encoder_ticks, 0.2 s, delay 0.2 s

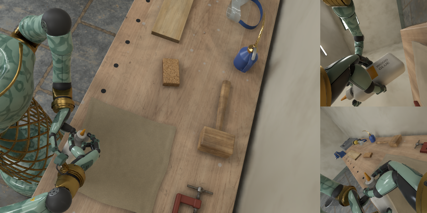R joints 111 52 86 89 152 68 -144, 365 -69 213, -63 69 -35, 77 52 -38, 22, tips 13 15 104, 13 63 105, 5 36 62. L joints 147 -8 35 140 -28 75 -66, 343 -92 139, 83 -45 -34, 31 87 -39, 56, tips 13 -6 104, 18 -74 105, 3 -74 105. Torso joints 638. Camera 536 -304 1039, 0 44 -90, 93 32 16
3315,2638,3022,3056,3781,2827,413,22,13,15,104,13,63,105,5,36,62,3722,1955,2441,3642,1730,2902,1297,56,13,-6,104,18,-74,105,3,-74,105,638

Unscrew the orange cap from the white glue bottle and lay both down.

3392,2601,3017,3062,3670,2869,522,22,13,14,104,13,63,105,5,36,63,3726,1957,2442,3643,1730,2900,1298,41,15,-40,97,17,-51,102,4,-61,103,638
